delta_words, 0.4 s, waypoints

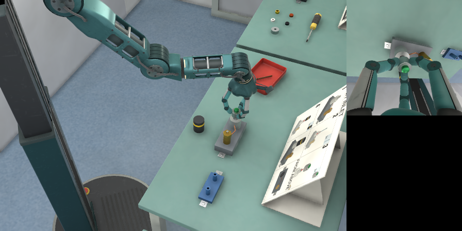R 174 1163 1048, -15 98 -15, -64 -21 -74, 25, tips 0 -21 152, 18 10 152, -18 11 152. Base. Camera 1272, -4 75 67, 100 5 0

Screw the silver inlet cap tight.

R tipnear 1 cw 35 close 14t500526485i468481477m530482479 B500500500
